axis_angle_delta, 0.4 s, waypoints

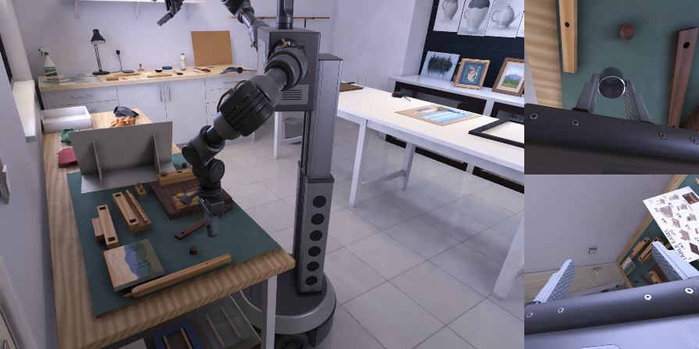R 550 -282 722, 60 62 -50, -1 -63 -78, 110. L 340 439 100, 0 0 -100, 37 -93 0, 34. Base. Camera 296 1377 736, -11 -89 -43, -99 12 1

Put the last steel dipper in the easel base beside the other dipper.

right position: 0.0 -0.1 0.0
left position: 1.1 -14.2 8.6; rotation: 0.00 0.00 -1.00 28.3; gripper: 2.4
base: 0.0 0.0 0.0
